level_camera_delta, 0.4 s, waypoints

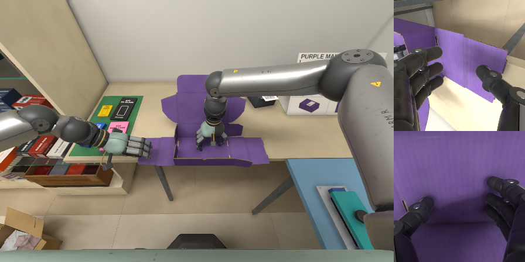R 61 574 404, -1 100 -1, -100 -1 -4, 69, tips 0 -44 145, 23 44 147, 0 43 147, -23 44 147. L -210 525 325, 62 77 14, -78 61 12, 44, tips 0 32 145, 23 -30 146, 0 -30 147, -23 -30 147. Base. Head 0 50. Camera 592, 0 77 64, 100 0 0

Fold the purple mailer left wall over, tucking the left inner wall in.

R501512490498498499498t500503501i500500500m500501500r500502501 L500500500500500500501t500500500i500500500m500500500r500500500 B500500500
